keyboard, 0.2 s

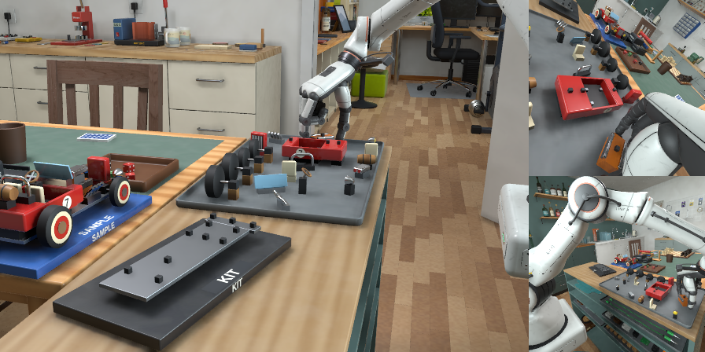R 157 353 1478, -1 100 0, -91 -1 -41, 51, tips 21 17 177, 22 116 178, 9 62 105, -14 57 94, -30 56 85. Base. Camera 1137, 0 30 95, 100 -1 0

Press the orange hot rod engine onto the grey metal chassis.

> x3 thumb 0 3 0 index 0 -3 0
